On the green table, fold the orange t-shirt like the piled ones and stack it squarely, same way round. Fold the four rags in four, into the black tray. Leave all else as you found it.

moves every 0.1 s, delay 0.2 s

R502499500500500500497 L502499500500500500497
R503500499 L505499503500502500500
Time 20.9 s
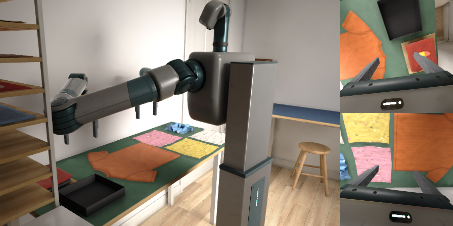C514 R465603649500600500429500429128e544543680 L401603535500600500430500429128e418552453

R505500498501500501491 L510500507500505500494
R508502495502499502500 L518501514500509500500e495506513
R511504493502499503494 L526503520500514500494e492503517
R514506491502499504500 L532504524500517500500e491506521
R515507490503498504495 L535505526500519500495e491509523
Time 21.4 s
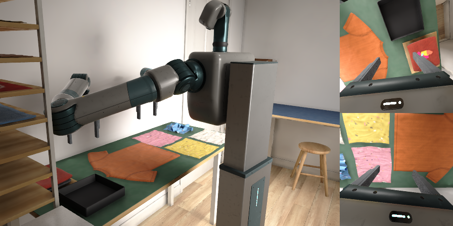C514 R466603648499600501430500429113e545543681 L404603537500600500426500433112e417553455

R516508489503498504500 L536506525500520500500e492512525
R517508488503498504494 L536507523500520500494e493511524
R518509487503499504500 L536508521500521500500e493510524
R519510486503499504494 L536508520501521500494e494508523
R519510486503499504500 L535509519501520500500e494508522
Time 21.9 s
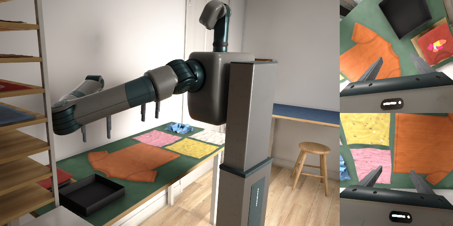C514 R472607644494600505431499427102e549546682 L417606546500600500411500454102e414556463

R519510485503498504494 L534509517501520500494e496511522
R519511485503498504500 L533510515500520500500e496512522
R519511484503498504493 L532511513500520500493e497510521
R520512484503499504500 L531511512500520500500e497508520
R521512483503499505493 L530512510500520500493
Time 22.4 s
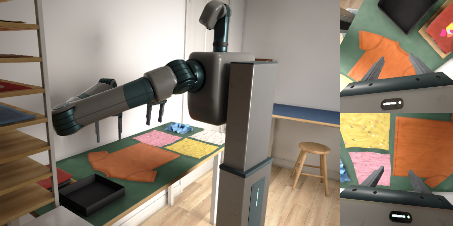C514 R478611638489599509433499426083e553549683 L430610553500600500402500479082e413559471

R521513482504499505500 L530512509500520500500
R522513482504498505493 L530514507500520500493
R522514481504498505500 L531515505500521500500
R523515480504498505493 L531516504500521500493
R524516479505499505500 L531517502500520499500
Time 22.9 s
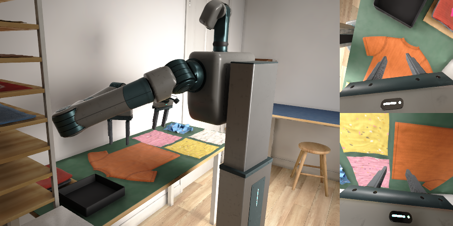C514 R485616631482597514434499425069e556554683 L441615556500600500400500506069e412563478

R524516479505499505492 L531517501500520499492
R525517478505499505500 L531518499500520500500
R525518478504498505493 L531519498500520500493
R526519476504498505500 L531521497500520500500
R527519476504498505495e495517490 L531521495500520500495
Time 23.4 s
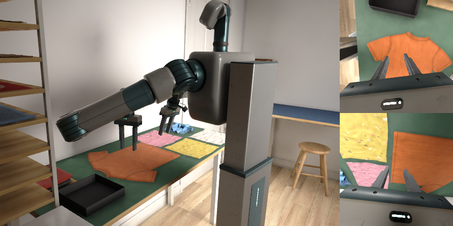C514 R494622623476595520436500424047e557561681 L452622557500600500405500533046e414569482

R526518476504499505500e488508491 L529521494500519500500
R524516478504499505500e482500492 L526519493500517500500
R520514481503499504500e482498493 L521516494500515500500
R517511486502499503500e485497494 L516512495500511500500
R512507491e490497496 L511508496500508500500
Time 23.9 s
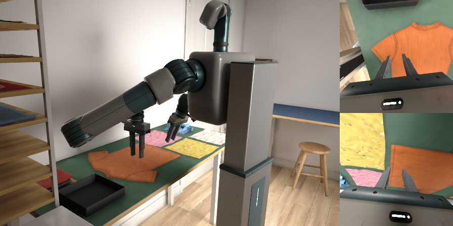C514 R503629614469592525437500422042e555568677 L463630554500600500417500555042e417576485

R507504495501500501497 L507504498500504500497
hold
hold
hold
hold
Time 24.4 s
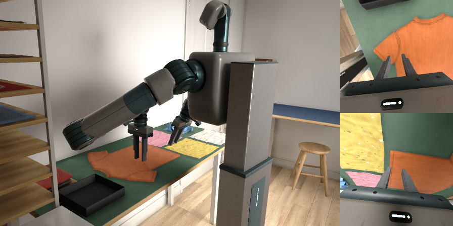C514 R506632611467591526438500422039e550567675 L466633553500600500422500562039e418578485

hold
hold
hold
R502499500
R503499500
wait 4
L502499499
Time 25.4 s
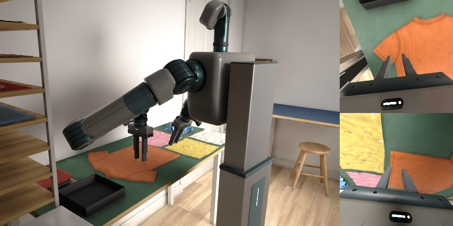C514 R507632611467591526437500422039e550567675 L466633553500600500422500562039e418578485

R501500499e502497500 Le501496498
Re503495500 Le502493496
Re505492499 L501500500e504489495
R501500500e507490499 Le505487494
Re508488499 Le506485493
Re508486499 Le506483493
Re508485498 Le507482493
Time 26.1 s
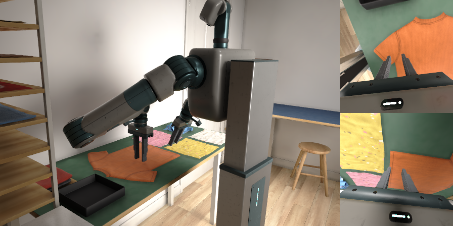C514 R507632611467590527437500422039e551566674 L466633553500600500422500562039e419576484

Re508485498 Le507481494
Re508485497 Le507482494
Re507486498 L502499499e506483495
R502499499e506487498 Le505485495
Re505489499 L501498500
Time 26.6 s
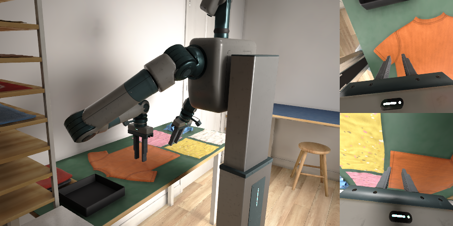C514 R507632611467591527437500422039e554560673 L466633553500600500422500562039e421569482

R501498500
hold
hold
hold
R502501499 L506500497
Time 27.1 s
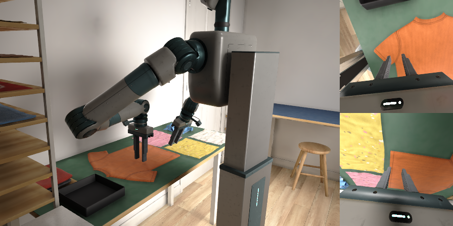C514 R507632611467591526437500422039e555557672 L467633553500600500422500562039e423565481

R504504498 L511503492
R506509496 L518508487
R507513496 L523513483
R507517496 L525517483
R506520496 L524520484
R506523497 L521523486
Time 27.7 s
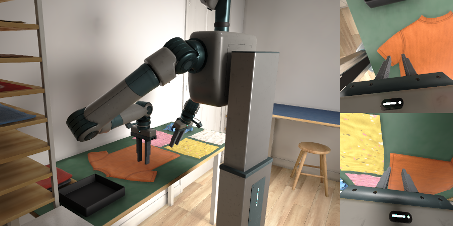C514 R508635610467591527437500422039e556559672 L471636549500600500422500562039e425567479

R505524497e502507495 L517524489
R504524498e492499496 L514525491
R503522499e482491497 L511524494
R503519499e478488497 L507521496
R502515500e479488498 L505516497
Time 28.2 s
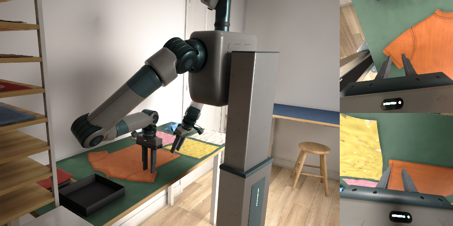C514 R510644609467590527437500422039e557562669 L478645544500600500422500562039e430571475

Re485491499 L503510498
hold
hold
R501500500
hold
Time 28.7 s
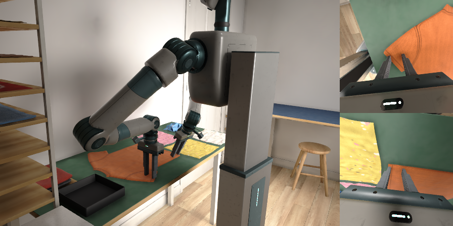C514 R510649609467590527437500422039e550559669 L479650543500600500422500562039e432574474

hold
R501501500 L501501500
R501503500e496497499 L501503500
Re495496499
hold
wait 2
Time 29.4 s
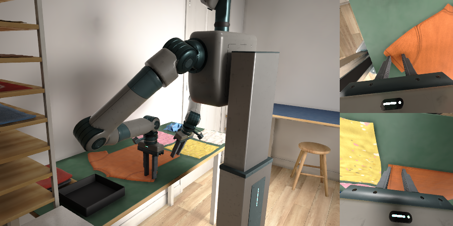C514 R510650609467590527437500422039e549558668 L479651543500600500422500562039e432574474

hold
R501501500 L501500500
L501501500
hold
L501501500
R501501500
hold
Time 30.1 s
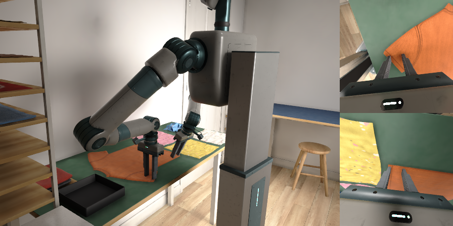C514 R510650609467590527437500422039e549558668 L479651543500600500422500562039e432574474

hold
R501501499500500500496 L500501501500500500496
R500501498500500500490 L499501502500500500490
R499501497 L498500502
R499501496499500500490 L497500502501500500495
R498501496 L496500503
R498501496500500500490 L496501503500500500495
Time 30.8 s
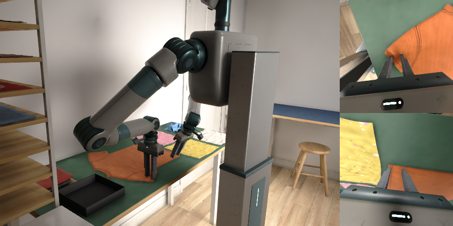C514 R510650609467590527437500422039e548558668 L479651544500600500422500562029e432574474

R498501496
R498501496500500500494 L497500503500500501494
R498501495 L497500503
R499501495499499500495 L497500502500500501496
R499501495 L496501502
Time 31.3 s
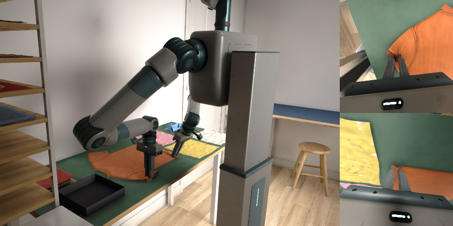C514 R509650608467590527437501422014e547559667 L478651545501600500422501562014e432573475

R499501496499500500495 L496501502500500500495
R498501496499500500495 L496501503500500500495
R498501496
L497500502
hold
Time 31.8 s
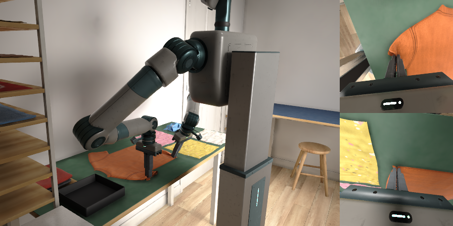C514 R508650607467591527438500422003e546559666 L477651546501600500422501562004e431573475

R500501498
hold
hold
R500498500498500498500 L498495501
R499495501497500496500 L496489503
R497490502494500492500 L491481506
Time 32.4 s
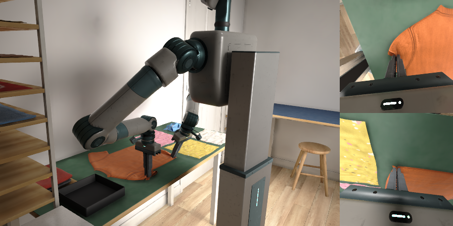C514 R507650606467591526438500422003e546559666 L476651546501600500422501562004e431573475

R495486504492499490500e493469515 L488474509
R494484505490499487500 L486471512
R493484505489500486500 L485470513499500499500
R493485505489500486500 L484472514498500497500
R492486506489500486500 L482474514497500495500
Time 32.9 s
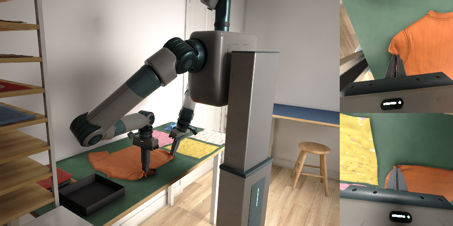C514 R506647607476595520438500422003e544552669 L473645549500600500422500562004e428570477

R492488507489500485500 L481476515496500495500
R491489507488500485500 L481479515496500494500
R491490507488500485500 L482482515495500494500
R491491507488500486500 L482485515495500493500
R491493507489500486500 L482487515494500492500
